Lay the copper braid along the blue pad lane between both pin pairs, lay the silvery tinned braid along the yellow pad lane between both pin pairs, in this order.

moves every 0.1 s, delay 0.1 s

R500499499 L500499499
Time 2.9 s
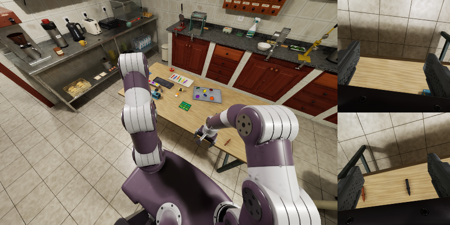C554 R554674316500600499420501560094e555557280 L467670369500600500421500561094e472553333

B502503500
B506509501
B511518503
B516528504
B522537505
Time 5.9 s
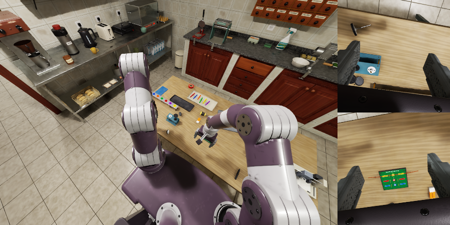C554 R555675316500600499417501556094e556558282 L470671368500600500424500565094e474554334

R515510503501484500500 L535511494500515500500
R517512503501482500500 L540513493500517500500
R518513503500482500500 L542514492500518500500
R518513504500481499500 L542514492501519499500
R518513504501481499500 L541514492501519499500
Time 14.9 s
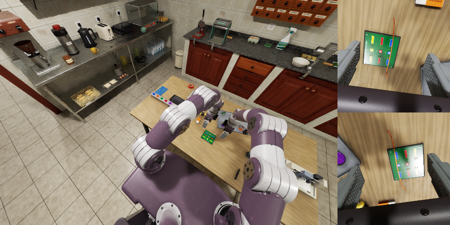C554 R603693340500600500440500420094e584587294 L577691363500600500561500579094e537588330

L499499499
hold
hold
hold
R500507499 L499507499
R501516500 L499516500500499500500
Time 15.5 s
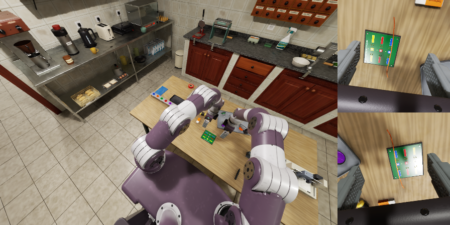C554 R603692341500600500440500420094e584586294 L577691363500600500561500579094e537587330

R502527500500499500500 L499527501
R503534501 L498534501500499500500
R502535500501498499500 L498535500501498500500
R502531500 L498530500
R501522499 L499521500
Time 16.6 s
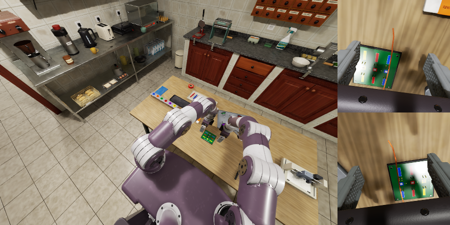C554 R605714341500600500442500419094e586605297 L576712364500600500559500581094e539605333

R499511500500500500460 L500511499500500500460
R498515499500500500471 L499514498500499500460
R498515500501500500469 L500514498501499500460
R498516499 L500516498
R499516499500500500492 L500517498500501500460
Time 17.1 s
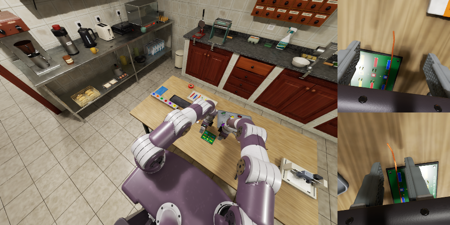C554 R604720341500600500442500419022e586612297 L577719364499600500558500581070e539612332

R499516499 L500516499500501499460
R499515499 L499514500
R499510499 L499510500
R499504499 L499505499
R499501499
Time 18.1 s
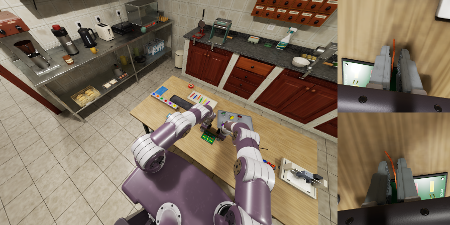C554 R604728341500600500442500419000e586620297 L577726364500600500558500581001e539619332

hold
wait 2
R499493498 L499492500
R499486498 L499486500500501500500
R499483497500501500500 L498483499
R498485495499502500500 L497485498500502500500
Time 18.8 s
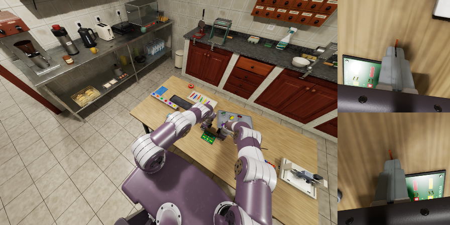C554 R604725341500600501442500419000e586616297 L577724364500600500559500581000e539616332

R498494496 L498494499
R499504497500501500500 L498504500500501501500
R500506498 L498507500
hold
L498500499
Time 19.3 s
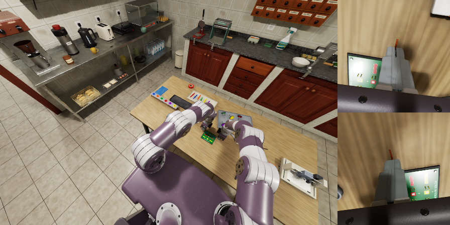C554 R604724340499600501440500420000e586614297 L577722364500600500560500580000e539615333

hold
R500500498
R500502498 L498501499
R501504499 L498503498
R501506499 L498506498
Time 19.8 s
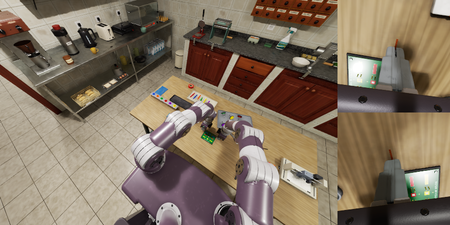C554 R603724340499600501440500420000e586614297 L577722364500600500560500580000e539615333

R500507499500500499500 L498507499
R500507498 L498508500
R500506499 L498507500
L498504499
R500501498
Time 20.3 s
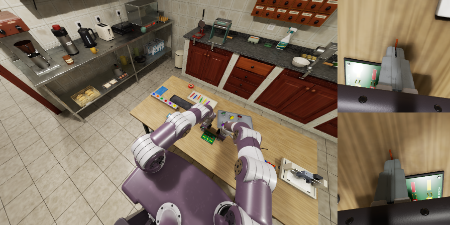C554 R604728340500600501440500420000e586618297 L576726363500600500560500580000e539619332

hold
hold
R500500498499500500515 L499500500500500500515
hold
R500500499 L499499499
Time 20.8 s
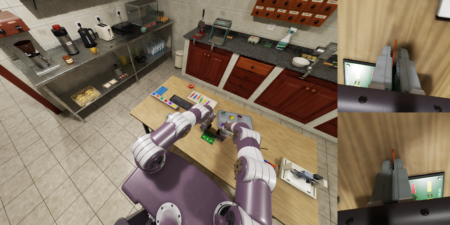C554 R604728340500600500440500420015e586619297 L576727364500600500560500580016e539619332

hold
hold
hold
R500491499501500500507 L499491500500500500506
R500480499501500500530 L499480500500500500530
R500466499 L499466499
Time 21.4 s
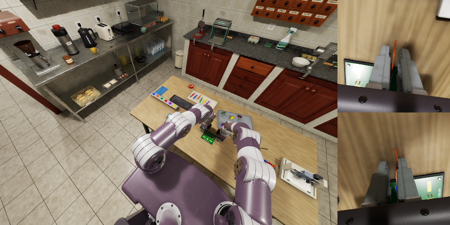C554 R604726340500600500440500420035e586614297 L576724364500600500560500580033e539615332

R499456498500500500525 L499456498500500500525
R499449498 L499449499
R499448499499500500517 L499449499500500501516
R500454499 L500454499
R500462499499500500506 L500462499500500501507
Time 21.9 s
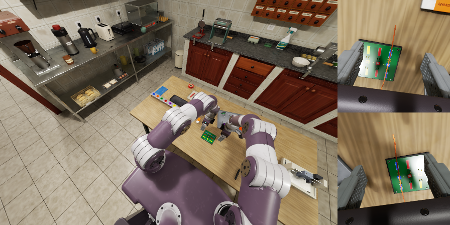C554 R604703340500600501440501420088e585593295 L576701364500600501560499580087e538593331

R500473499 L499473500
R499482499 L499482500
R499490499 L499491499
L500496499
hold
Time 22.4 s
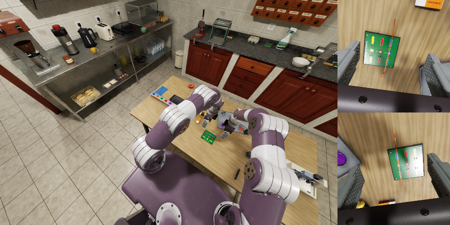C554 R604692340500600500440500420094e584586293 L576691363500600500560500580094e537587330

hold
hold
B499502499
B497506497
B495510495
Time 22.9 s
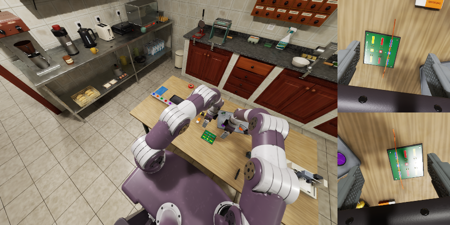C554 R603693340500600500440500420094e583586294 L576691364499600500560500580094e536587330

B493514492
B492517490
B490522488
B488526486
B486530483
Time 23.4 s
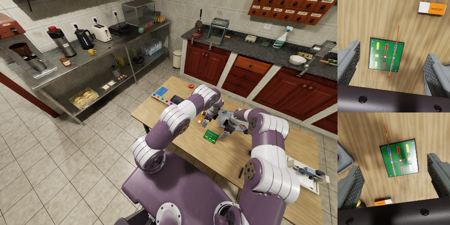C554 R604693340500600500440500420094e583586294 L576691364499600500560500580094e536587330

R498499500 B484533481
B482537480
B481540478
B479544475
B478547474
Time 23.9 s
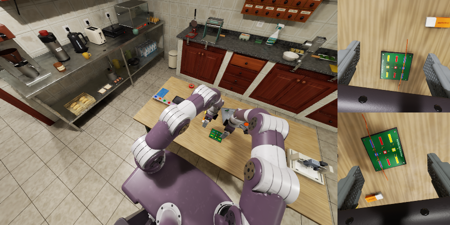C554 R604692340500600500440500420094e584586294 L576691364499600501560500580094e536587330

B477550472
B476553471
B474556469
B473558468
B472560466
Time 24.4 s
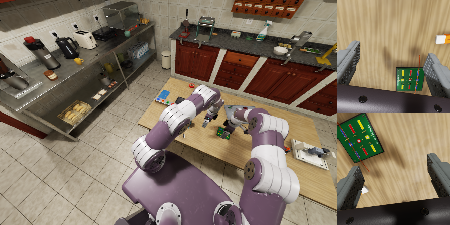C554 R604693340500600500440500420094e584586294 L576691364499600500560500580094e536587330

B472562465
B470565464
B470566464
B469568463
B469569462
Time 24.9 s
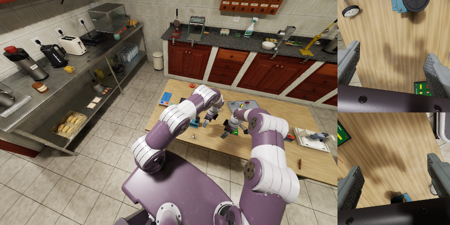C554 R604692340500600500440500420094e587586294 L576690364499600501560500580094e539587330

B468570461
B468570461
B468571461
B468571461
B468571461
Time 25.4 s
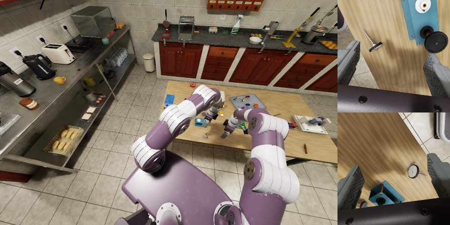C554 R604692340500600500440500420094e588586294 L576690364500600501560500580094e539587330

B468570461
B468570461
B469569462
B470568463
B470567463
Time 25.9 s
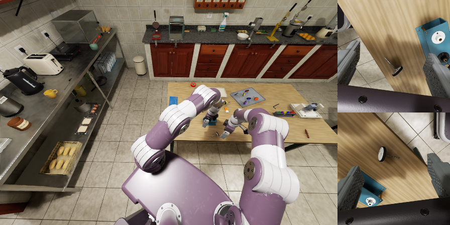C554 R604692340500600500440500420094e584586294 L576690364500600501560500580094e537587330

B470565464
B470564464
B472562466
B473559467
B474557469
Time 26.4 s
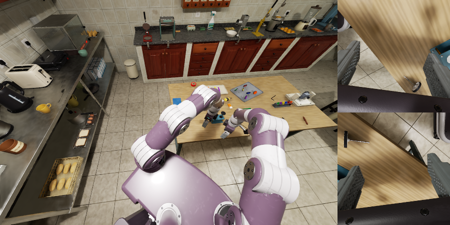C554 R604692340500600500440500420094e585586294 L577690364500600501560500580094e537587330

B475554470
B476552471
B477549472
B479546475
B480542477
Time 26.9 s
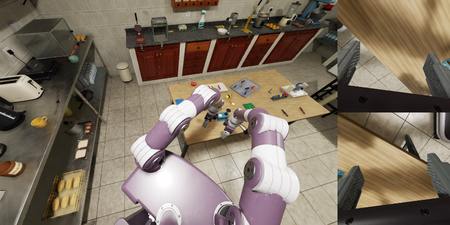C554 R604692340500600500440500420094e585586294 L577690364500600500560500580094e537587330

B481539478
B483536480
B485532482
B487528484
B488524487
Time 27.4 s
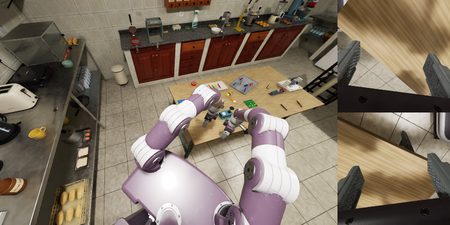C554 R604692340500600500440500420094e586586294 L577691364500600500560500580094e538587330

B490520489
B492516491
B494512493
B496508496
B499504498
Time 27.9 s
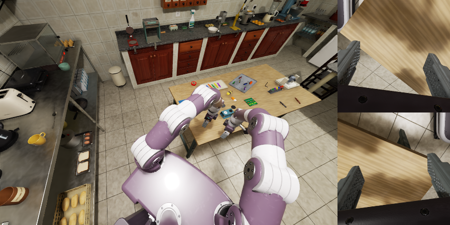C554 R604692340500600500440500420094e585586294 L577691364500600500560500580094e538587330

B501504499
B505509498
B510518497
L497500501 B516528495
B520536494
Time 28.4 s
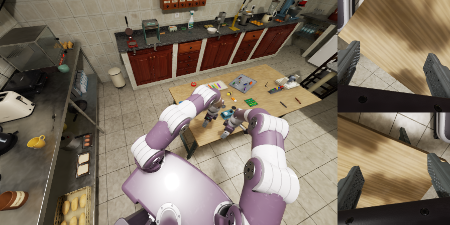C554 R603692341500600500440500420094e583587296 L576690365499600501560500580094e536587332

L497501503499500499500 B524543493
B527550492
B530555491
B532558490
B534560490
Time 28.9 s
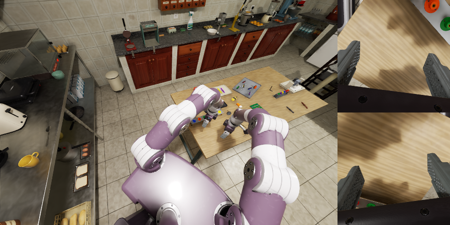C554 R604692340500600500440500420094e585587291 L576691364500600500560500580094e537587328

B534561490
L499499500 B534561490
B533560490
B531556491
B528551492
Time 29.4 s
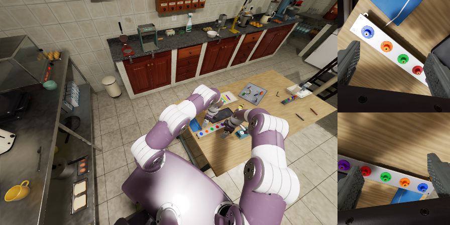C554 R604693340500600500440500420094e585586293 L576691363500600500560500580094e537587329

B525545492
B522539493
B517531495
B512523497
B507514498
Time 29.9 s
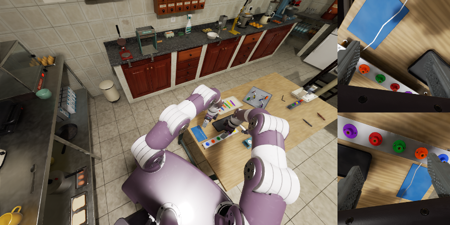C555 R604693339500600500440500420094e585586292 L576691363500600500560500580094e537587329

hold
hold
hold
hold
hold
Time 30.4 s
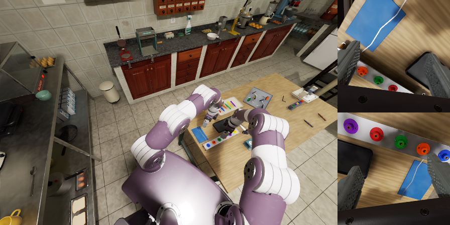C554 R604692340500600500440500420094e584586294 L576690364500600500560500580094e536587331

hold
hold
hold
R495503498500503500500 L497503501500503500500
R490508497500506500500 L494508504500506500500
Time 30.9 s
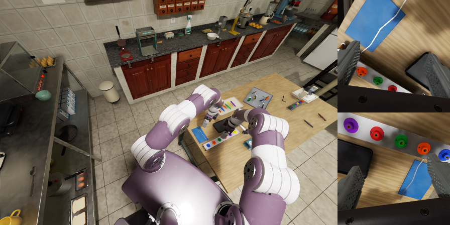C554 R603693340500600500438500421094e584587294 L576691364500600500562500579094e536587331

R483514497500510500500 L491514508500510500500
R478518497500514500500 L488518511500514500500
R473521496500516500500 L487521512500516500500
R471522495501517500500 L487523513501517499500
R471522496501517500500 L487523512501518499500
